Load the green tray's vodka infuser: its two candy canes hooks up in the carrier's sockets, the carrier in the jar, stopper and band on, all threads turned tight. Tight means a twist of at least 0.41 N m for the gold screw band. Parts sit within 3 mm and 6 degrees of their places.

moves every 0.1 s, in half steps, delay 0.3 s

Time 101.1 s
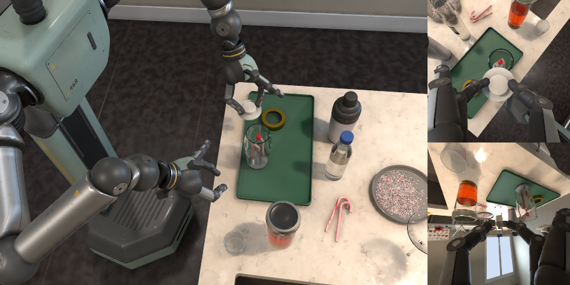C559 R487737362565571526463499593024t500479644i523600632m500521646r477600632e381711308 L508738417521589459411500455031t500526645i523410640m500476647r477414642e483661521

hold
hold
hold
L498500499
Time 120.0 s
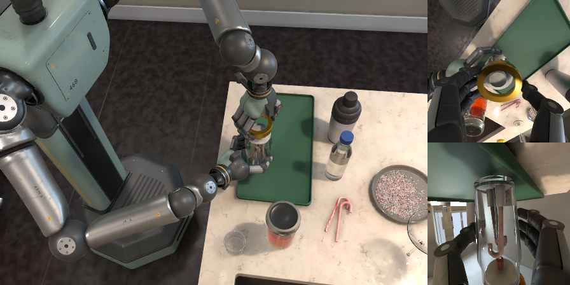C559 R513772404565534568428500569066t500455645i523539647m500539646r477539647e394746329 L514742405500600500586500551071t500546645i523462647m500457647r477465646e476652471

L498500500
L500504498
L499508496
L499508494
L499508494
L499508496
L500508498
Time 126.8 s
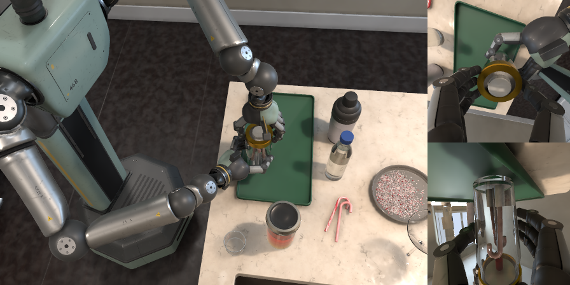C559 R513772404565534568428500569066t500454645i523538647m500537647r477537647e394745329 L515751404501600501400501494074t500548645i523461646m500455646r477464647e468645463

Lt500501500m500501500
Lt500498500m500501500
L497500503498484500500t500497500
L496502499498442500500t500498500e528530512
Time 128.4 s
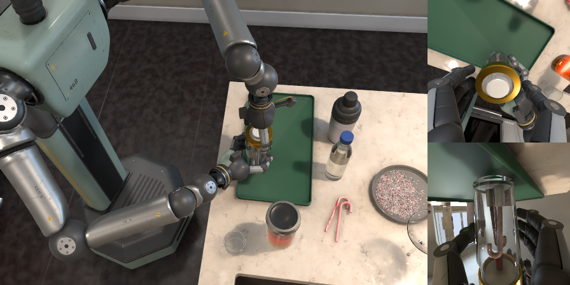C559 R513772404565534568428500569066t500454645i523538647m500538647r477537647e394746329 L514752403500600500538500407085t500552645i523450646m500450647r477450647e480661469

L499498502500392500500e500506492
L497500503500392500500e498502492
L497500503500394498500e499504494
L499498502500396498500e499504496
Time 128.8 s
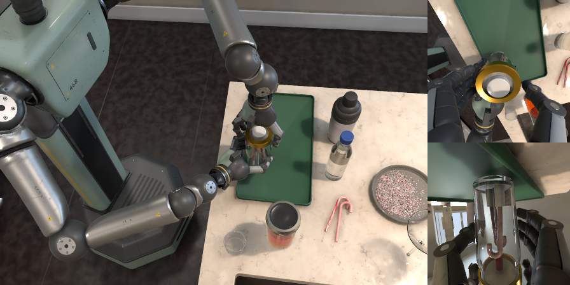C559 R513772404565534568428500569066t500454645i523538647m500538647r477537647e394745329 L514751403500600500593500463085t500552645i523450646m500450647r477450647e481662469

L499498502500392500500e498502492
L499498502500392500500e499506490
L499498502500394500500e500508492
L497498503498392500500e499502494
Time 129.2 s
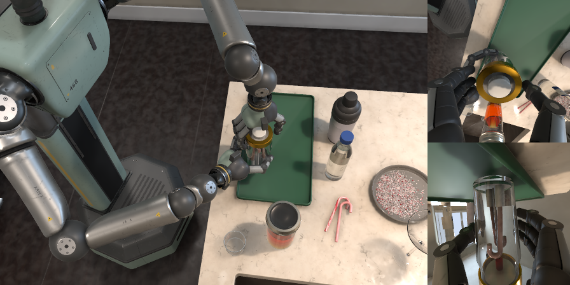C559 R513772404565534568428500569066t500454645i523538647m500538647r477537647e394746329 L514752403500600500595499531085t500552645i523450646m500450647r477450647e480661469

L497498503498392500500e499502496
L499498504500394500500e500506494
L499498504500394500500e498500492
L497500503500392500500e499502494
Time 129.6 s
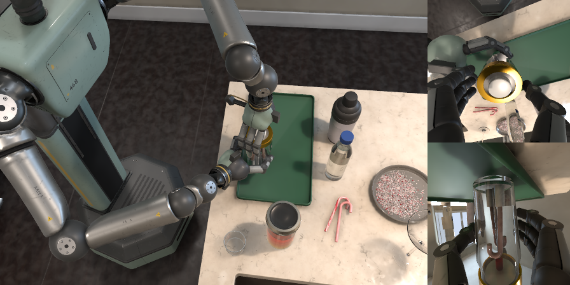C559 R513772404565534568428500569066t500454645i523538647m500538647r477537647e394746329 L514752403500600500533500594085t500552645i523450646m500450647r477450647e480661469

L497498503500408498500e499502494
L499498502500452500500
L499498502500486500500
hold
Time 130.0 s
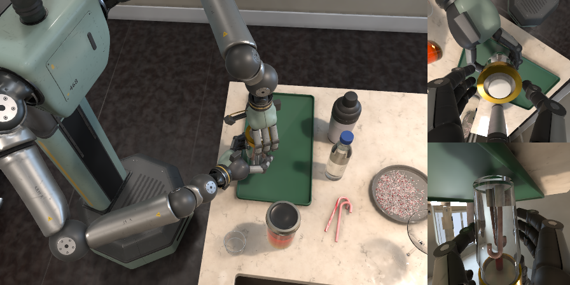C559 R513772404565534568428500569066t500454645i523538647m500538647r477537647e394746329 L514752403500600501456499590085t500552645i523450646m500450647r477450647e480661469

hold
Lt500497500i500503500m500503500r500502500
Lt500494500i500507500m500506500r500505500
Lt500491500i500510500m500509500r500509500
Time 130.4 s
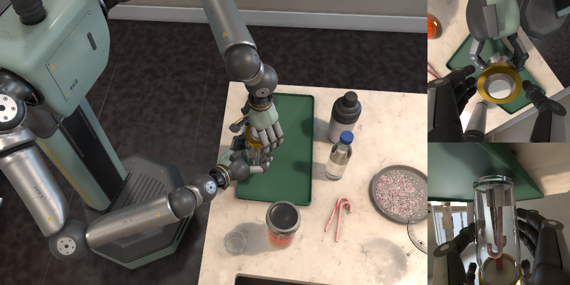C559 R513772404565534568428500569066t500454645i523538647m500538647r477537647e394746329 L514752403500600501444499583083t500552645i523451646m500450647r477450647e480661469

Lt500490500i500510500m500511500r500511500
Lt500503500i500505500m500505500r500504500
Li500504500m500499500r500504500
L499500502t500498500i500502500m500502500
L497502503t500481498i500509499m500510499r500510498
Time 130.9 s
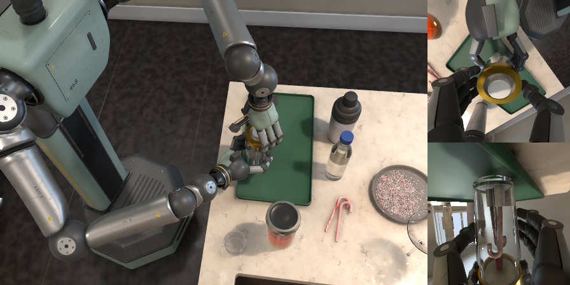C559 R513772404565534568428500569066t500454645i523538647m500538647r477537647e394746329 L514751403500600501445499583075t500549645i523461646m500457647r477460647e480661469

L497502503t500466494i500516498m500518498r500516497
L499502502t500462491i500519497m500522497r500518497
L499504502i500519496m500522497r500517497
Lt500460489i500522495m500526496r500521496
L499502502
Lt500461490i500521496r500520496
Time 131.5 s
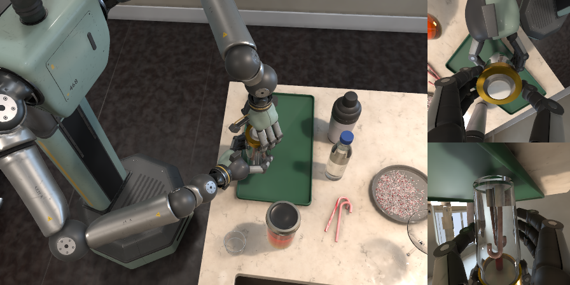C559 R513772404565534568428500569066t500454645i523538647m500538647r477537647e394746329 L514752403500600501445500583069t500545645i523464646m500458646r477464646e480661469

L499502502500514500500
L499502502500550500500
L499502502500580500500
L499502502500590500500
L499502502500590500500
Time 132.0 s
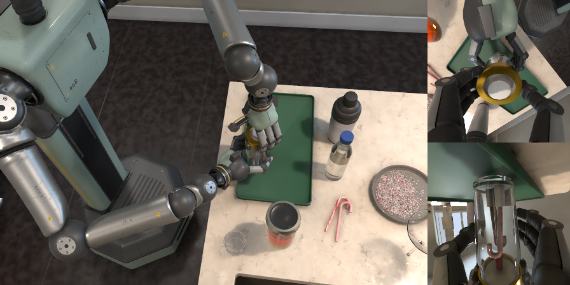C559 R513772404565534568428500569066t500454645i523538647m500538647r477537647e394746329 L514752403500600500459500591069t500545645i523465646m500458646r477464646e480661469

L499502502500590500500
L499502502500594500500t500462490i500520496m500524496r500519496
L498500500500594500500
L498500500500592500500
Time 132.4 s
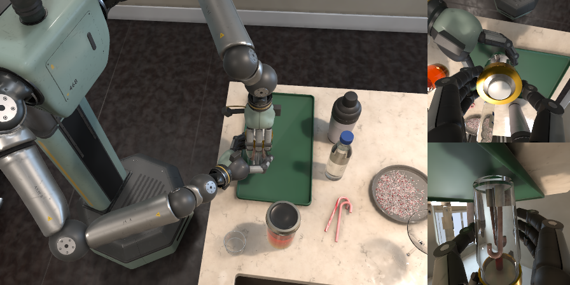C559 R513772404565534568428500569066t500454645i523538647m500537647r477537647e395746329 L514752403500600500516500599069t500545645i523465646m500458646r477464646e479658468

L499502502500590500500
L499502502500590500500
L498502500500592500500
L498500500500592500500
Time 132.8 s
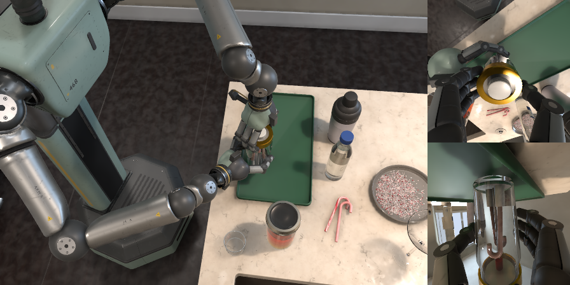C559 R514772404565534568428500569066t500454645i523538647m500537647r477537647e394746329 L514752403500600500580500559069t500545645i523465646m500458646r477464646e475653467

L498500500500592498500
L498502500500592500500
L498502500500592500500
L498502500500590500500
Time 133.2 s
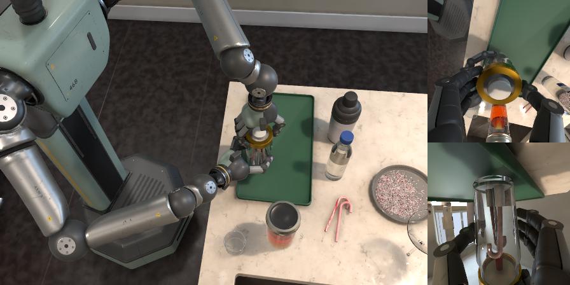C559 R514772403565534568428500569066t500454645i523538647m500537647r477537647e394746329 L514752403500600501600500495069t500545645i523464646m500458646r477464646e472649465

L498502500500590500500
L498502500498592500500t500463491r500519497
L498502500498592500500
L498502500500592500500
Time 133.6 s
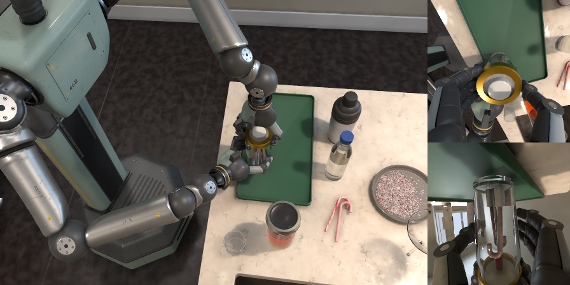C559 R513772403565534568428500569066t500454645i523537647m500537647r477537647e394746329 L514752404500600501574501433069t500545644i523464646m500458646r477464646e468646462

L498502500500592500500
L496504501500590500500
L496504501500582500500
L496502501500564500500
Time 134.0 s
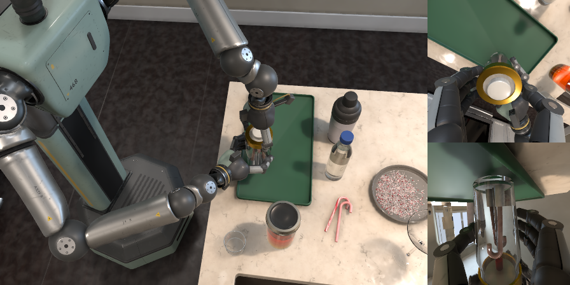C559 R513772403565534568428500569066t500454645i523537647m500537647r477537647e394746329 L514752404500600501515501401069t500545644i523464646m500458646r477464646e468646462

L498504500498546500500
L498504500498540500500
L496504501500538500500
L496504501500538500500
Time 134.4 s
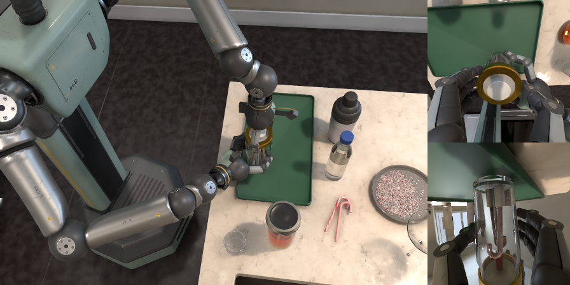C559 R513772403565534568428500569066t500454645i523537647m500537647r477537647e394746329 L514752403500600500466500406069t500545644i523464646m500458646r477464646e468646463

L496504501500540500500
L496504501500540500500
L496504501500540500500
L496504501500538500500
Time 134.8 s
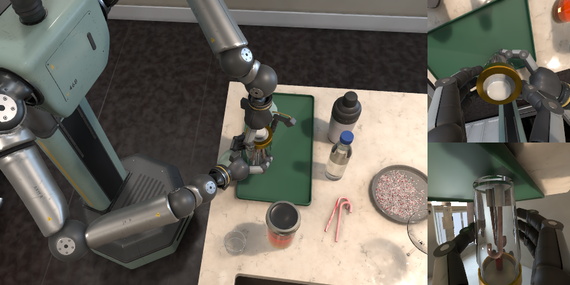C559 R513772403565534568428500569066t500454645i523537647m500537647r477537647e394746329 L514752403500600501441501420069t500545644i523464646m500458646r477464646e468646462

L496504501500536500500
R499498502500500500500 L499498502500496500500
hold
hold
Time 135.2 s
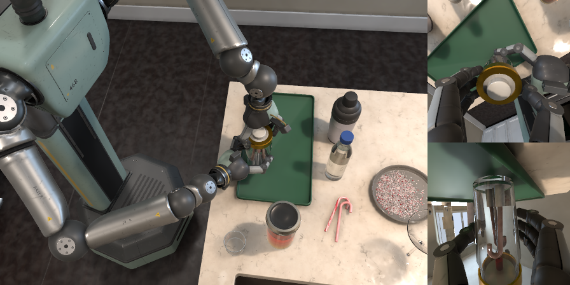C559 R513772403565534567428500570066t500454645i523538647m500537647r477537647e394746329 L514752403501600501421501439069t500545644i523464646m500458646r477464646e468646462

hold
hold
L499498502500514500500
L499498502500526500500e503506497
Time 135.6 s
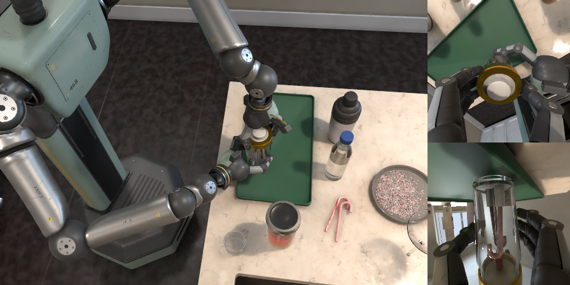C559 R513772404565534568428500569066t500454645i523538646m500537647r477537647e394746329 L514752403500600501426501433069t500545644i523465646m500458646r477464647e469647463

L499498502500520500500
hold
hold
Rt500521497i500488498m500487498r500488497 Lt500472495i500515497m500518498r500514498
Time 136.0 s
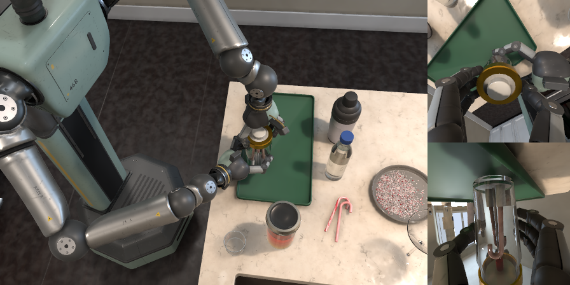C559 R514772404566534567429500570065t500455645i523538647m500538647r477537647e394746330 L514752403500600501418500442069t500545644i523465646m500458646r477464647e469647463

Rt500507500i500496500m500496500r500496500 Lt500490500i500505500m500506500r500505500
Rt500499500i500501500m500501500r500501500 Lt500501500i500499500m500499500r500499500e506510500
hold
Ri500501500m500501500r500501500 Li500499500m500499500r500499500
Rt500500501i500501500m500501500r500501500 Lt500499500i500499500m500499500r500499500
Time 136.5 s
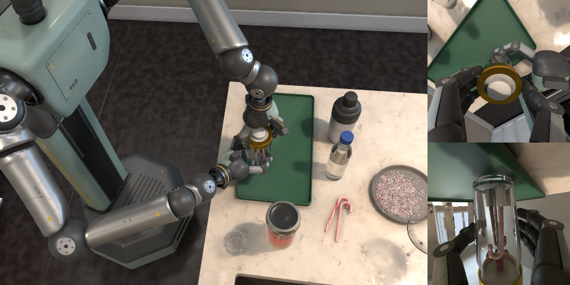C559 R513772404566534567429500570067t500453645i523539647m500539647r477538647e394746330 L514752403500600501418501443072t500547645i523464647m500457647r477464647e469647463

Rt500498500i500503500m500503500r500503500 Lt500502500i500497500m500497500r500497500
Rt500494500i500508500m500508500r500508500 Lt500506500i500492500m500494500r500491500
R499498502t500490500i500511500m500511500r500512500 Lt500509500i500487500m500492500r500486500
Ri500511500m500511499r500512499 Lt500506500m500494500r500489500
Rt500495500 Lt500502500m500498500
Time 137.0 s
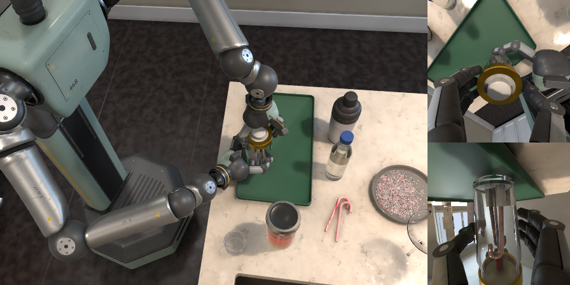C559 R513772403565534568428500569072t500451645i523542647m500541647r477541647e394746329 L514752403500600501418501443076t500549645i523461647m500455647r477461647e470647463

Rt500499500 Lt500499500
Rt500501500 Lt500498500
hold
hold
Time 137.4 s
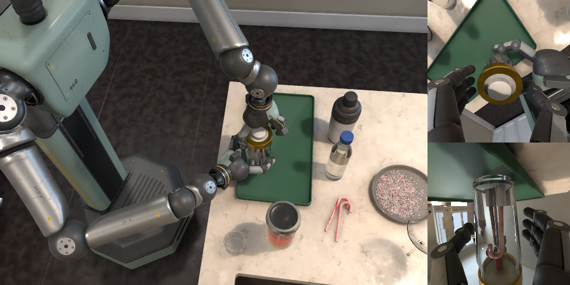C559 R513772403565534568428500569091t500443645i523553647m500552647r477552647e394746329 L514752403500600501418501443088t500555645i523450647m500448647r477449647e470647463

hold
R499496502 L499496502e506510500
Le509512502
hold
Le506510500
R496496501 L497496503e508512500
